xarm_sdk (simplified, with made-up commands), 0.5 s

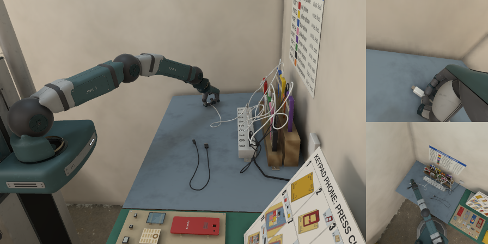R 505 656 -5, -12 13 -98, 76 65 0, 0, tips 18 36 106, 19 53 108, 6 44 74. Base. Camera 611 -655 606, -17 87 -46, 99 13 -11
arm.set_servo_cartesian([505.2, 656.1, -4.7, -179.9, -10.2, 130.9])
arm.set_gripper_position(0)
arm.move_thumb(17.8, 35.6, 106.1)
arm.move_index(19.1, 53.5, 107.8)
arm.move_middle(6.3, 43.9, 73.8)
base.move(0.0, 0.0, 0.0)

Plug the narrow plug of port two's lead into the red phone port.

arm.set_servo_cartesian([504.8, 655.1, -6.4, -179.9, -10.1, 130.9])
arm.move_thumb(17.9, 38.7, 104.5)
arm.move_index(19.3, 49.6, 106.2)
arm.move_middle(6.3, 43.9, 70.8)
